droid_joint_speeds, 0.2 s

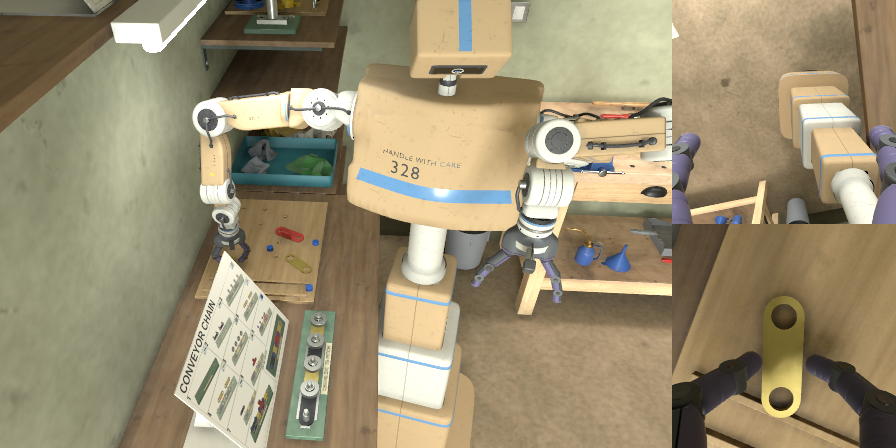R joints 31 85 -104 95 -26 -16 -29, 58 -586 47, -14 -13 -98, -57 82 -3, 33, tips 0 -25 146, 0 25 147. L joints 127 26 -104 107 -83 32 -101, 357 200 444, 0 0 -100, 0 -100 0, 126, tips 0 75 146, 0 -74 147. Torso joints 713. Base. Camera 1121 74 1160, -75 -23 -63, -28 96 0

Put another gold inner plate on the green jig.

[-0.07, -0.17, -0.02, -0.20, 0.09, 0.04, 0.01, 0.74, 0.000, 0.000, 0.000, 0.000, 0.000, 0.000, 0.00, 0.00, 0.00, 0.01, 0.00, 0.00, 0.00, 0.00, 0.000, 0.000, 0.000, 0.000, 0.000, 0.000, 0.000, 0.000, 0.000, 0.00]
